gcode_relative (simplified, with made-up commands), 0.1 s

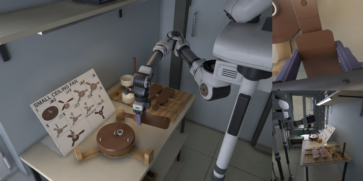R 524 163 934, 0 -1 -100, 22 -97 1, 64. Base. Camera 102 836 1624, 46 -69 -55, -84 -54 -2

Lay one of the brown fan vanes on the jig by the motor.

G91 G1 X-3.9 Y12.4 Z-4.4 A0.0 B-0.2 C-3.4 S53.7
